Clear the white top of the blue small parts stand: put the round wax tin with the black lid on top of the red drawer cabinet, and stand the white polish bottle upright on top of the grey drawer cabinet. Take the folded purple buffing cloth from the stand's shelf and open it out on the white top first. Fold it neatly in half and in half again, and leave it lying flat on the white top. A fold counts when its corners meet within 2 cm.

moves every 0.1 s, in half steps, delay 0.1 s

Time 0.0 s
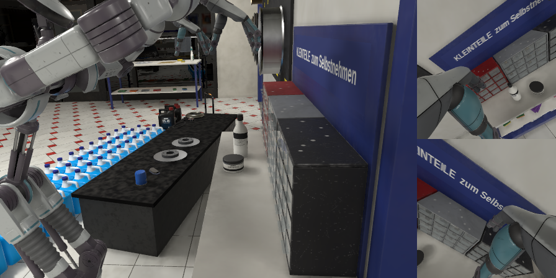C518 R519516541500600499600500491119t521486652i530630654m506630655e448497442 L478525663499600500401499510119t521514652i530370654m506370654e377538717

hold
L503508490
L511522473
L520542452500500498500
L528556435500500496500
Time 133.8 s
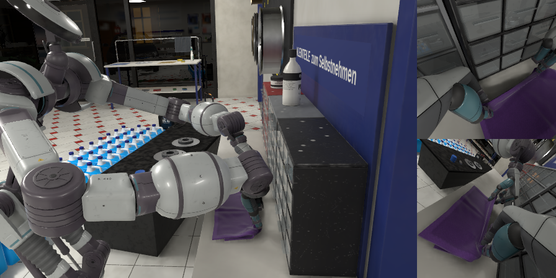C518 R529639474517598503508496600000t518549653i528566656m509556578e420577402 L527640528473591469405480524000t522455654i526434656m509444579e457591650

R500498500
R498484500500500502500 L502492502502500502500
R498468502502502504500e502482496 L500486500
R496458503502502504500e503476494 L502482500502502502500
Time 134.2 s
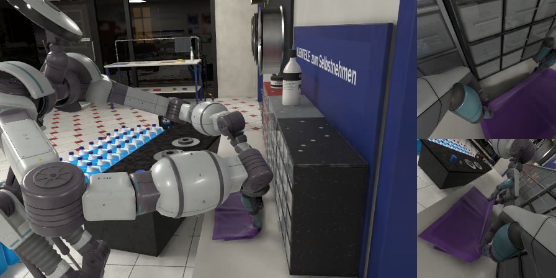C518 R529636474516599503509496599000t518549653i528566656m509556578e420575401 L528639528472591470405479524000t522455654i526434656m509444579e457590650

R496456503502500504500 L500484500500502504500
R495460505500500504500 L502484500
R498466504500500504500 L502486500502500502500e506486499
R498482502 Le506488499
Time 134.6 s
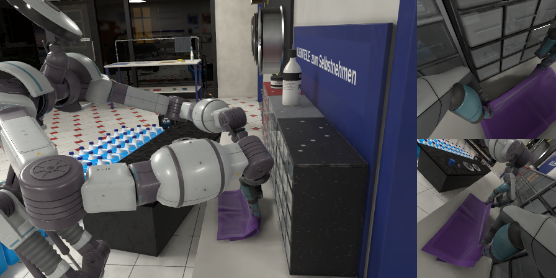C518 R528628475514599503510496599000t518549653i528566656m509556578e421572401 L528636529470591471406477525000t522455654i526434656m509444579e458589650

hold
R500500500
hold
hold
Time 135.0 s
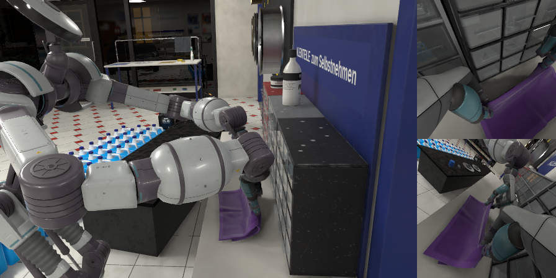C518 R528627475513599503510496599000t518549653i528566656m509556578e421572401 L528636528470591471406477525000t522455654i526434656m509444579e459588650

hold
Rt505518494i500481493m500500501
Rt504498499i498501499m500499506
Rt504476501i495524500m500498512
Rt506470500i497530500m500500510
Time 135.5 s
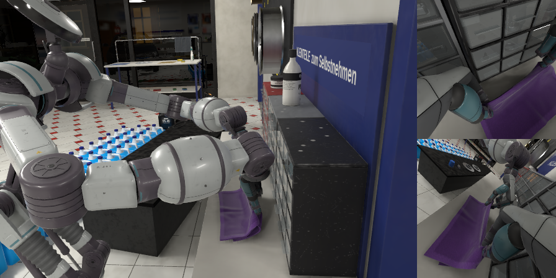C518 R528627475513599503509496599000t519543653i525569656m509554584e421572401 L528636528470591471406477525000t522455654i526434656m509444579e459588650

Rt503471500i496531499m500501508
Rt500486500i498516498m500500503
Rt500496500m500500502
Rm500499502
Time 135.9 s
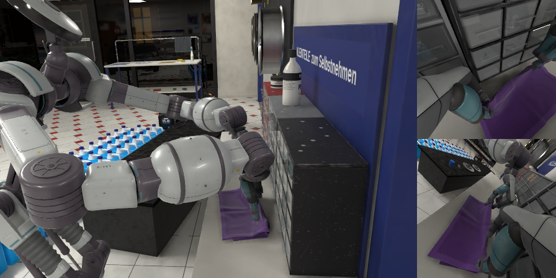C518 R528627475513599503509496599038t522517653i521599655m509554593e421572401 L528636529470591471406477525000t522455654i526434656m509444579e459588650

hold
hold
R500498500
hold
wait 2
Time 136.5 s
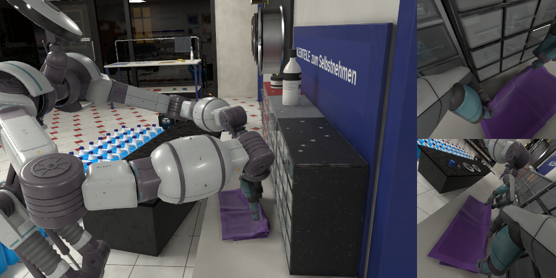C518 R528627475513599503509496599038t522518653i521599655m509554593e421571401 L528636528470591471406477525000t522455654i526434656m509444579e459588650

R495492495500500502500
R487480488502502502500
R480466482502504504500
R473458477
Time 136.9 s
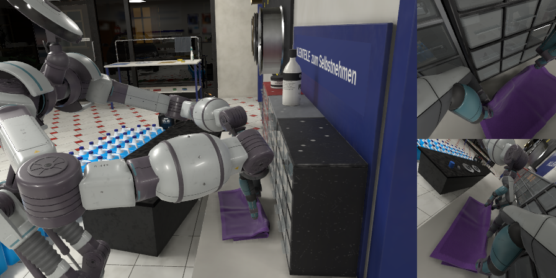C518 R526624473512599503511495599038t522518653i521599655m509554593e419570399 L528636529470591471406477525000t522455654i526434656m509444579e459588650

R472458479500502504500
R476466479500502504500
R486480486502502504500e489484489
hold
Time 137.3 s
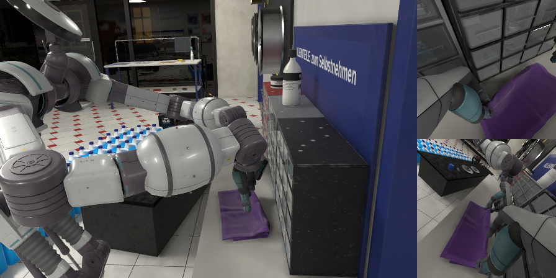C518 R521617469510599503512496599038t522518653i521599655m509554593e415567395 L528636529470591471406477525000t522455654i526434656m509444579e459588650

R498498498
hold
hold
R492496503508500501500t499498500i500501500 L492482501500502498500
R481492506516500502500t499495500i500505500 L486464502503502494500
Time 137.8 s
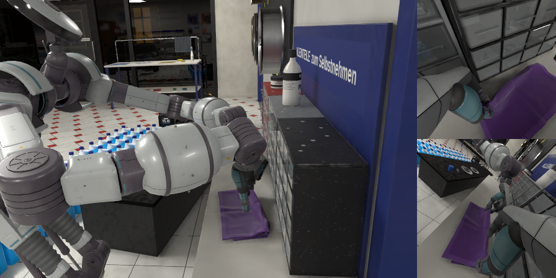C518 R521616469509600504513495599038t522518653i521599655m509554593e414566395 L528636528470591471406477525000t522455654i526434656m509444579e459588650

R469486506528498501500t500493500i501507500 L477444503505500489500
R463484510534498500500i500506500 L473432503508500487500
R458484511540500501500i500503500 L473424505508502487500e506460517
R458484513540500503500 L477422505507502489500e509456513
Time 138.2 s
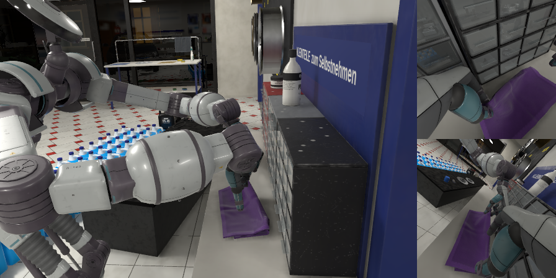C518 R513613472508596526512473595048t521511653i521605655m509554593e406571391 L523622529478594475404484525000t522455654i526434656m509444579e459582653

R462486514539500507500 L481426508509502491500e509458511
R464488516539502509500 L483426510509502491500e509460507
R468494516539506513500 L485424510507504493500e509458507
R470494515538508517500 L485422508507504493500
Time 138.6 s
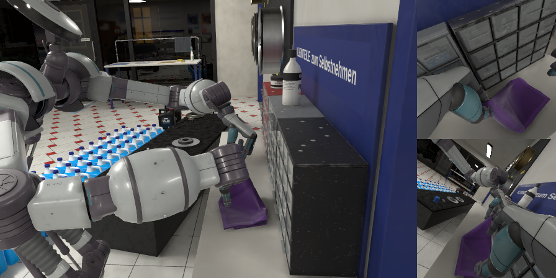C518 R507610476505588548515452587049t521511653i521606655m509554593e398576389 L520609531484597480404489525000t522455654i526434656m509444579e460574655

R474498517536508518500 L485420508507504493500
R478500516534510522500 L485422508507504495500
R482504516531510524500e475544505 L485426510507502495500
R482504518529510526500e475554509 L485424508507502493500
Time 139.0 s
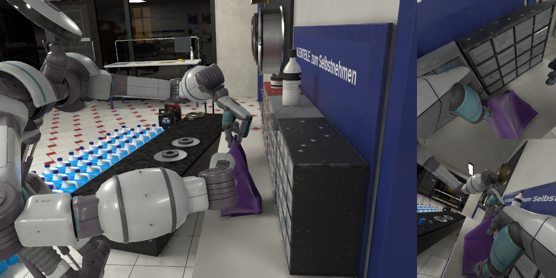C518 R501609480498574567528436572049t521511653i521606655m509554593e393583388 L517594533488598484404493527000t522455654i526434656m509444579e462566656

R484508518527512527500e472558513 L485424508507504493500e508450501
R488506517527512529500e472554513 L485422508507504493500
R490508517525512529500e474550515 L487422510507502495500
R490512517523512529500e472550515 L487428510507502495500
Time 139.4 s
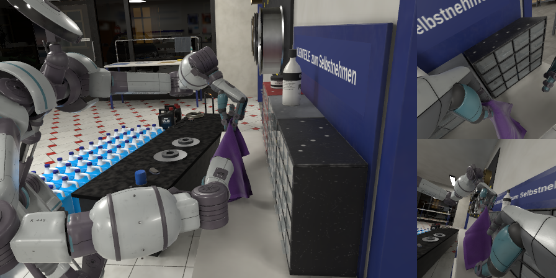C518 R498609484490558581548432555049t521511653i521606655m509554593e388594391 L514576536494599489404497528000t522455654i526434656m509444579e464557656

R492510517523512531500e470548515 L489428509507504495500
R492512515522512533500e470548515 L489430509507504495500
R492512515523514531500e468546514 L491428509504502497500
R492512515521514531500e466546516 L491430509504502497500
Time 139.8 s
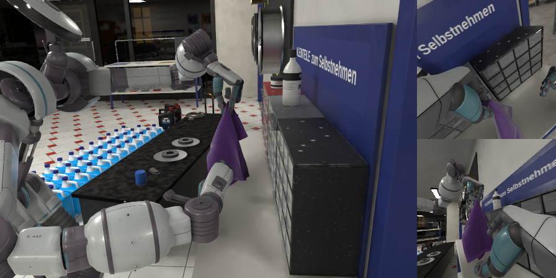C518 R496610487486542590567437540049t521511653i521606655m509554593e382603394 L512562538497600493405500530000t522455654i526434656m509444579e465548655

R492512517521512531500e466546518 L491434509504502498500
R492510517521512531500e466544518 L493434509504502498500
R492512517521512531500e464542518 L497436510502502498500
R490512519521512531500e461542520 L497436510502502498500
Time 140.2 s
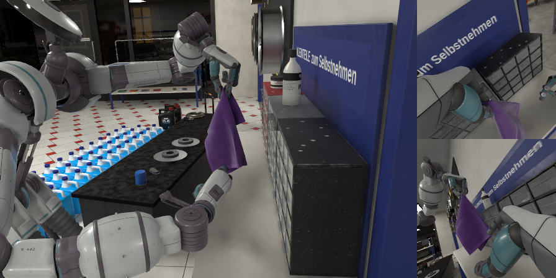C518 R495612491487526596582449525049t521511653i521606655m509554593e375612397 L511549540499600496405500532000t522455654i526434656m509444579e465541654

R490512517522512533500e461540522 L497438512502502500500
R490510517522514533500e459538521 L497438512504502500500
R490512517521514531500e459538521 L497438510
R490510517521512531500e459536519 L497438510502502498500
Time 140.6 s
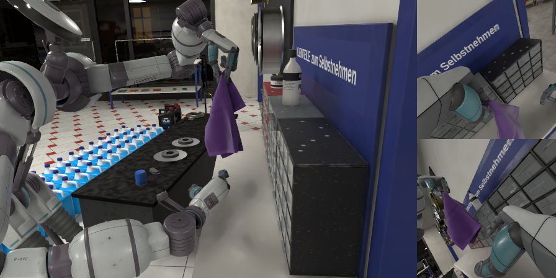C518 R493613494491511599593464513049t521511653i521606655m509554593e367619401 L510538542499600497406500533000t522455654i526434656m509444579e465533653

R490512519521512531500e461532520 L497438510502504498500
R490510519521512531500e462528518 L497438510
R490510519521512531500e462524518 L497438510502502500500
R490510515519512528500e464522516 L497442510
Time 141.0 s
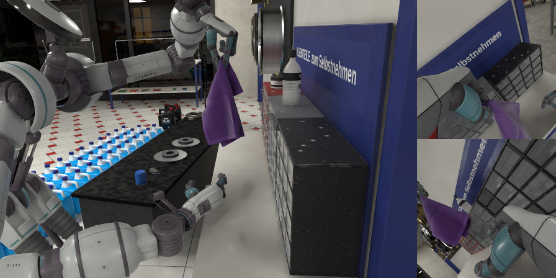C518 R491614497498496600599484501049t521511653i521606655m509554593e360625405 L510525544500600498406500534000t522455654i526434656m509444579e465527652

R492508513516510522500e471514511 L497446508502502500500
R493506509510508517500e479510506 L499460508
R497502506e490504503 L500476504
Re496502502
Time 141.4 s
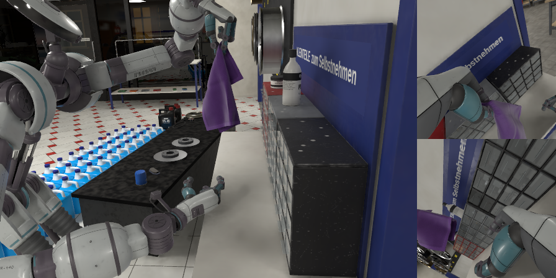C518 R490615500506486599600500494049t521511653i521606655m509554593e355627407 L509516545499600499406500535000t522455654i526434656m509444579e465522650

R500500500500500500500
R500502500
hold
hold
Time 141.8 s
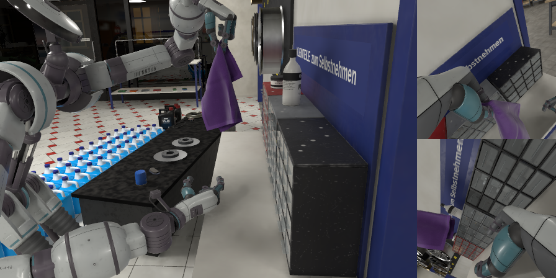C518 R490615500506486599600500494049t521511653i521606655m509554593e355627407 L509515545499600499406499535000t522455654i526434656m509444579e465522650

hold
hold
hold
hold
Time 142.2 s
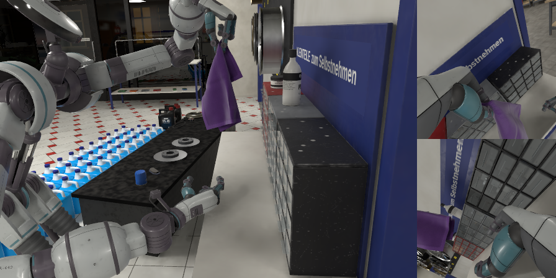C518 R490615500506486599600500494049t521511653i521606655m509554593e355627407 L509515545499600499406500535000t522455654i526434656m509444579e465522650

hold
hold
hold
hold
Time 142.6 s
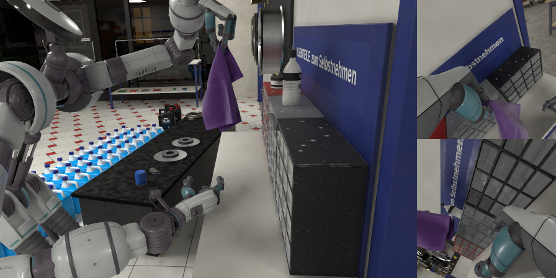C518 R490615500506486599600500494049t521511653i521606655m509554593e355627407 L509515545499600499406500535000t522455654i526434656m509444579e465522650

hold
hold
hold
hold
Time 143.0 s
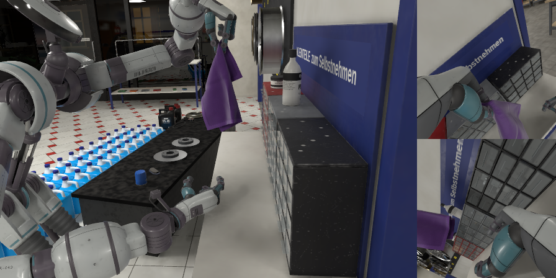C518 R490615500506486599600500494049t521511653i521606655m509554593e355627407 L509515545499600499406500535000t522455654i526434656m509444579e465522650

hold
hold
hold
hold
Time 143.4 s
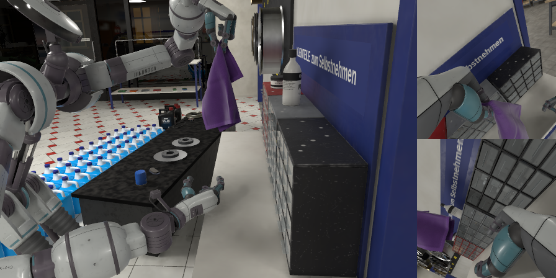C518 R490615500506486599600500494049t521511653i521606655m509554593e355627407 L509515545499600499406500535000t522455654i526434656m509444579e465522650

hold
hold
hold
hold
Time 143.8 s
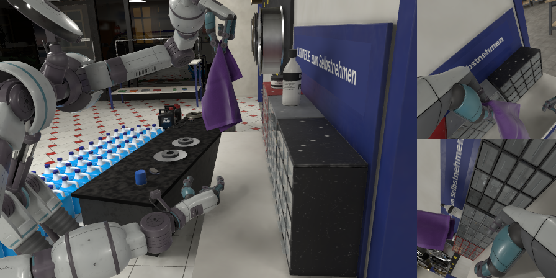C518 R490615500506486599600500494049t521511653i521606655m509554593e355627407 L509515545499600499406500535000t522455654i526434656m509444579e465522650

hold
hold
hold
hold
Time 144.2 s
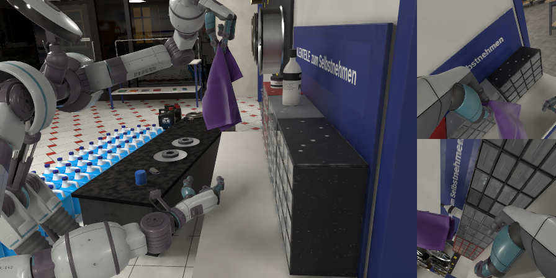C518 R490615500506486599600500494049t521511653i521606655m509554593e355627407 L509515545499600499406500535000t522455654i526434656m509444579e465522650

hold
hold
hold
hold
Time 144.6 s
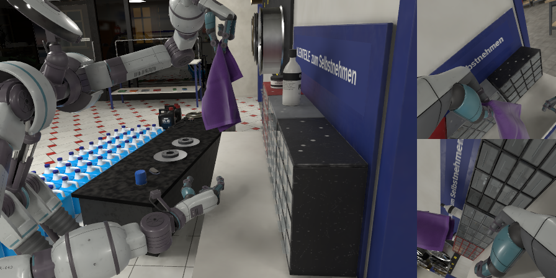C518 R490615500506486599600500494049t521511653i521606655m509554593e355627407 L509515545499600499406500535000t522455654i526434656m509444579e465522650

hold
hold
hold
hold
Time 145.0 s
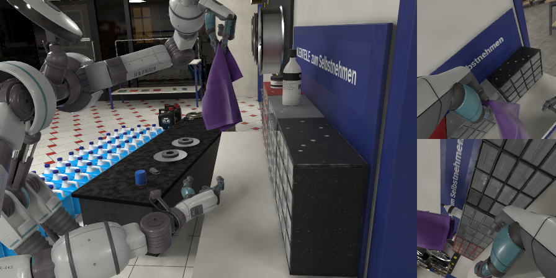C518 R490615500506486599600500494049t521511653i521606655m509554593e355627407 L509515545499600499406500535000t522455654i526434656m509444579e465522650

hold
hold
hold
hold
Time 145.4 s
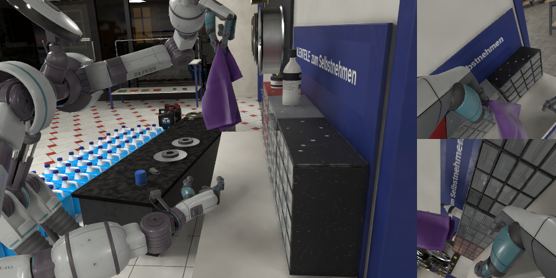C518 R490615500506486599600500494049t521511653i521606655m509554593e355627407 L509515545499600499406500535000t522455654i526434656m509444579e465522650

hold
hold
hold
hold
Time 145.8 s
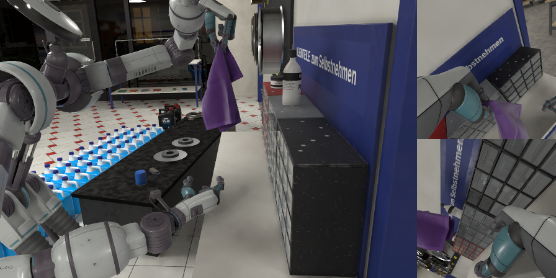C518 R490615500506486599600500494049t521511653i521606655m509554593e355627407 L509515545499600499406500535000t522455654i526434656m509444579e465522650

hold
hold
hold
hold
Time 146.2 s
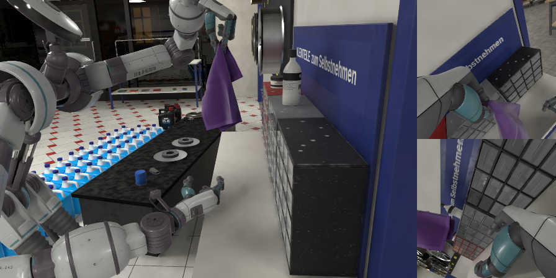C518 R490615500506486599600500494049t521511653i521606655m509554593e355627407 L509515545499600499406500535000t522455654i526434656m509444579e465522650

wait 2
R519496506496494500500 L496516500
R541494515492488499500e558498505 L492534501
R556490521490484499500e580492506 L490548501
R557494525490484501500 L490550503
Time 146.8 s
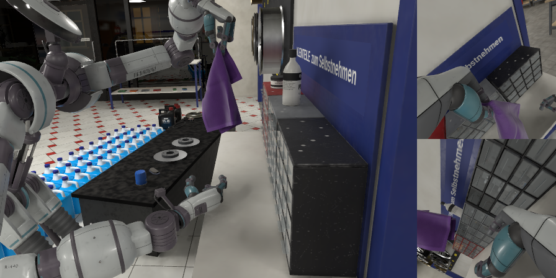C518 R495615502501489599600499499049t521511653i521606655m509554593e365627408 L508520545499600500406500535000t522455654i526434656m509444579e465525652

R560490521488484499500 L486548500
R558492521486484498500 L484550500
R558490523486484498500 L484548498
R556492523488484501500 L488548501
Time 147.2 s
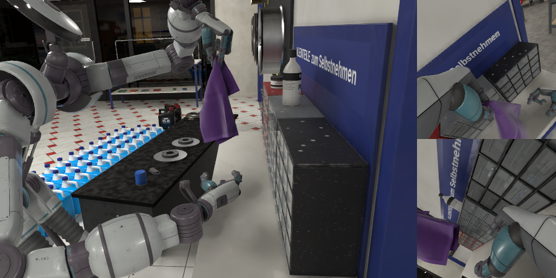C518 R506614507489497599599499511049t521511653i521606655m509554593e382623409 L505529546500600499406500535000t522455654i526434656m509444579e464531655

R554494523488484501500 L490546501
R546494518490486499500e569476512 L490540501
R529494511e544482505 L492522499
R510498503496498500500e514490500 L496506500
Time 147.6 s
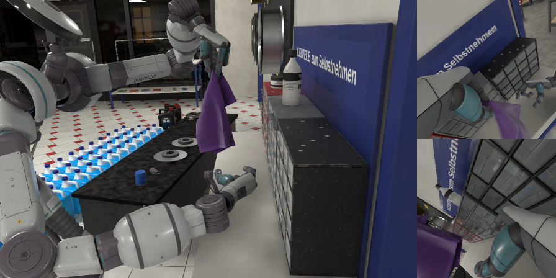C518 R516613511478504597597500522049t521511653i521606655m509554593e396619412 L503538546499600499407500535000t522455654i526434656m509444579e463535657

hold
hold
hold
hold
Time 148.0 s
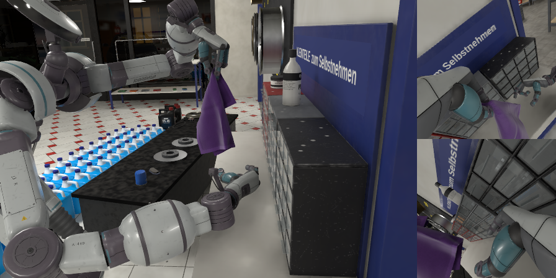C518 R516613511478505597597500522049t521511653i521606655m509554593e396619412 L503538546499600499406500535000t522455654i526434656m509444579e463535657

hold
L500500500
L500500500
hold
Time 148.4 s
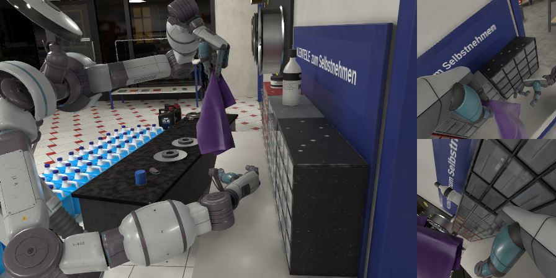C518 R516613511478505597597500522049t521511653i521606655m509554593e396619412 L503538546499600499406500535000t522455654i526434656m509444579e463535657

hold
hold
hold
hold
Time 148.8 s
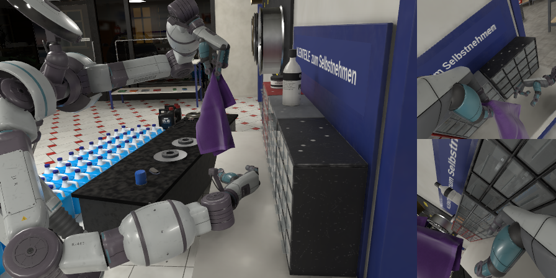C518 R516613511478505597597500522049t521511653i521606655m509554593e396619412 L503539546499600499406499535000t522455654i526434656m509444579e463535657

hold
hold
hold
R499492510496502500500 L500512500
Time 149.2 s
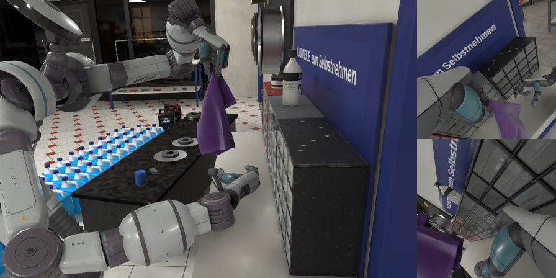C518 R516613511478505597598500522049t521511653i521606655m509554593e396619412 L503539546499600499406500535000t522455654i526434656m509444579e463535657

R495482522492506499500 L500526500
R495476528488508497500 L500538500
R495478528488506497500 L500538500e495514511
R494482530490506499500 L500538500
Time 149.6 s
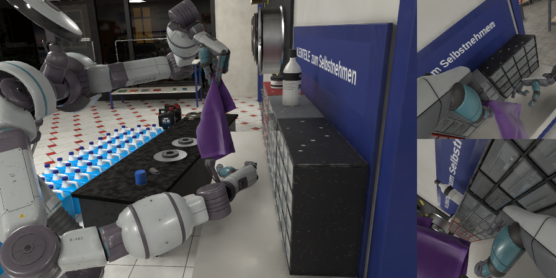C518 R515609516482512598598500519049t521511653i521606655m509554593e397615409 L503545546499600499406499535000t522455654i526434656m509444579e463538659

R494484530492506499500 L500538500
R494490532494504499500 L500536500
R494494532494502499500 L500530500
R494502530 L500518500
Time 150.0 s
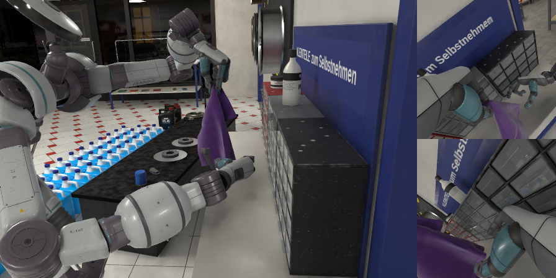C518 R514607522484517597599500516049t521511653i521606655m509554593e399610406 L503552546499600499406499535000t522455654i526434656m509444579e462542660

R494502530 L500508500
R494506530e509498505
R496504530e511498505
R497504528e509498505
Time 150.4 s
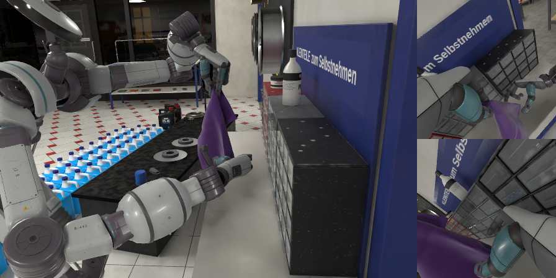C518 R513608528485517597599500516049t521511653i521606655m509554593e401610407 L503553545499600499406500535000t522455654i526434656m509444579e462542661

R497506526e509502505
R498502516e506500503
hold
hold
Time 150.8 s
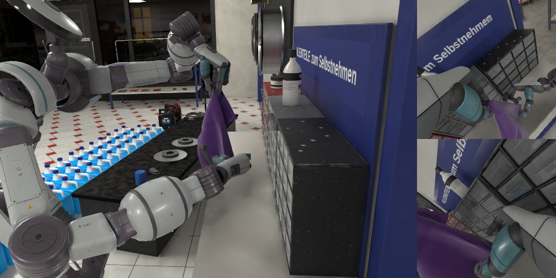C518 R513609532485517597599500516049t521511653i521606655m509554593e402610408 L503553546499600499406500535000t522455654i526434656m509444579e462543661

hold
hold
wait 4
Rt500504500i500497500
Rt500505500i500495500
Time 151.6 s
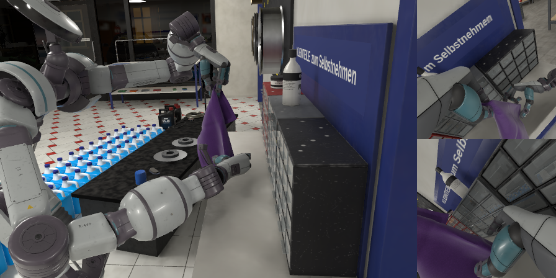C518 R513609532485517597599500516048t521511653i521605655m509554593e402610408 L503553546499600499406500535000t522455654i526434656m509444579e462543661

Rt500505500
Rt500504500i500495500
Rt500504500i500495500
Ri500495500
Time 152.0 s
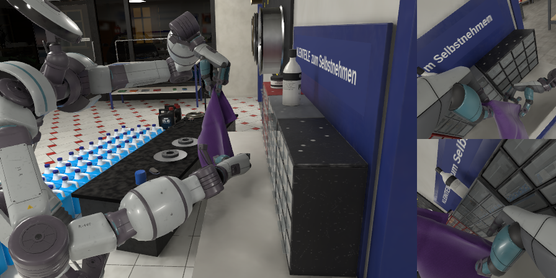C518 R513609532485517597599500516038t521517653i521598655m509554593e402610408 L503553546499600499406500535000t522455654i526434656m509444579e462543661

Rt500504500i500495500
Rt500504500i500495500
Rt500504500i501495500
Rt500504500i501495500
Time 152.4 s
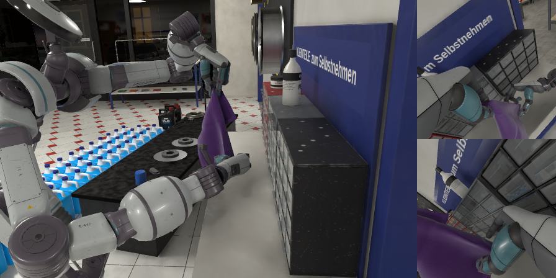C518 R513609532485517597599500516031t521522653i522592655m509554593e402610408 L503553546499600499406499535000t522455654i526434656m509444579e462543661

Rt500504500i501495500
Rt500504500i500495500
Rt500504500i500495500
Rt500505500i500495500
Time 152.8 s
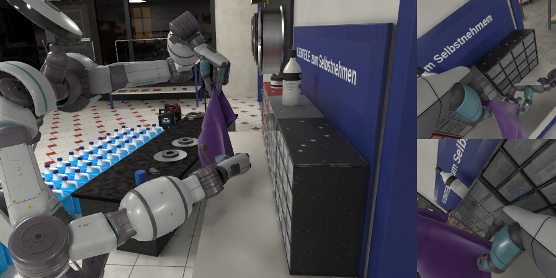C518 R513609532485517597599500516024t521526653i522587655m509554593e402610408 L503553546499600499406500535000t522455654i526434656m509444579e462543661

Rt500505500i501495500
Rt500505500i501495500
Rt500505500i501495500
Rt500505500i500495500
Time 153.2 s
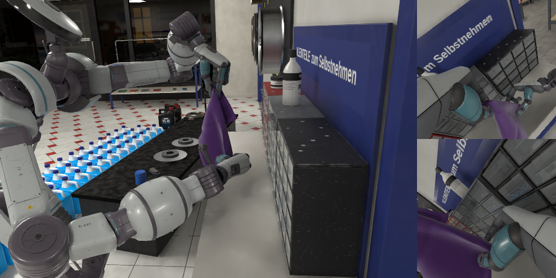C518 R513609532485517597599500516015t521532654i523580655m509554593e402610408 L503553546499600499406499535000t522455654i526434656m509444579e462543661

Rt500505500i500495500
Rt500505500i500495500
Rt500505500i501495500
Rt500506500i501495500
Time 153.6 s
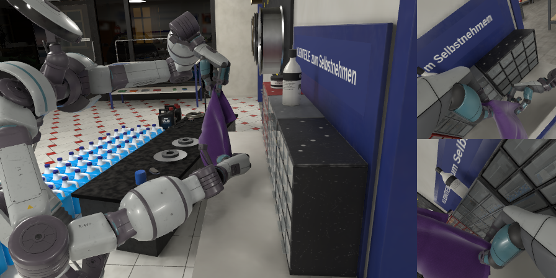C518 R513609532485517597599500516006t522538654i524574655m509554593e402610408 L503553546499600499406499535000t522455654i526434656m509444579e462543661

Rt500506500i501495500
Rt500506500i501495500
Rt499506500i500495500
Rt499506500i500495500
